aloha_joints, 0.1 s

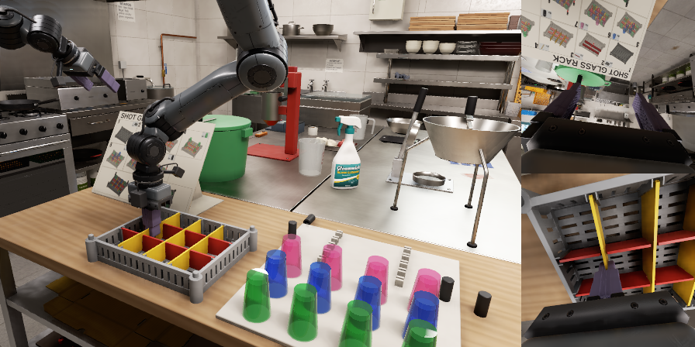R joints 43 10 -108 82 -55 -42 -19, 229 -9 895, 0 0 -100, -9 -100 0, 3. L joints -29 56 -2 137 -12 -53 66, 423 309 1216, 77 0 -64, 0 100 0, 94. Torso joints 716. Base. Camera -406 -550 1307, 88 36 -31, 38 -92 3
[-0.498, 0.982, -0.040, 2.400, -0.214, -0.927, 1.152, 1.00, 0.746, 0.174, -1.886, 1.435, -0.962, -0.737, -0.326, 0.03, 0.716, 0.000, 0.000, 0.000]

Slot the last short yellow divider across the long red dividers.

[-0.500, 0.982, -0.038, 2.400, -0.215, -0.926, 1.153, 1.00, 0.741, 0.170, -1.892, 1.418, -0.944, -0.729, -0.341, 0.00, 0.716, 0.000, 0.000, 0.000]
